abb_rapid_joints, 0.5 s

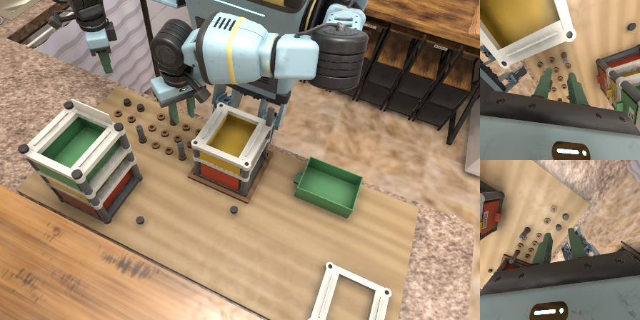R joints 123 66 -95 131 -76 94 -70, 334 -278 197, 0 0 -100, -70 -71 0, 31. L joints 127 13 -102 100 -68 81 -42, 396 2 203, 0 0 -100, 83 -56 0, 31. Torso joints 495. Base. Camera 851 343 845, -52 -21 -83, -44 90 5
T_ROB_R: MoveAbsJ [122.5,65.8,-95.1,130.9,-75.9,94.4,-70.3], vmax, fine, tool0;
T_ROB_R: g_MoveTo 30.6;
T_ROB_L: MoveAbsJ [126.5,13.4,-101.5,99.9,-68.2,81.0,-41.5], vmax, fine, tool0;
T_ROB_L: g_MoveTo 30.6;
Set_torso [494.6];
Set_base [0.0,0.0,0.0];

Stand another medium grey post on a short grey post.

T_ROB_R: MoveAbsJ [122.4,65.8,-95.1,130.9,-75.9,94.3,-70.3], vmax, fine, tool0;
T_ROB_L: MoveAbsJ [120.1,8.9,-109.7,98.1,-74.9,71.4,-21.2], vmax, fine, tool0;
Set_base [0.2,0.1,0.0];
